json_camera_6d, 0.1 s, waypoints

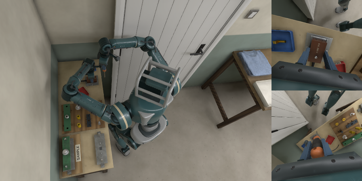R -206 -165 1192, -15 46 87, -18 86 -48, 33. L -356 -97 1432, -14 46 88, 20 88 -43, 46. Base. Camera 1307, 15 -45 -88
{"right": {"position": [-0.206, -0.165, 1.192], "rotation": [0.972, 0.229, 0.045, -0.179, 0.856, -0.484], "gripper": 0.033}, "left": {"position": [-0.356, -0.097, 1.432], "rotation": [0.970, -0.111, 0.217, 0.197, 0.883, -0.426], "gripper": 0.046}, "base": [0.000, 0.000, 0.000]}

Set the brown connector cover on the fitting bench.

{"right": {"position": [-0.206, -0.165, 1.192], "rotation": [0.971, 0.234, 0.042, -0.184, 0.852, -0.490], "gripper": 0.000}, "left": {"position": [-0.354, -0.102, 1.423], "rotation": [0.968, -0.119, 0.221, 0.206, 0.882, -0.425], "gripper": 0.038}, "base": [0.000, -0.001, 0.000]}
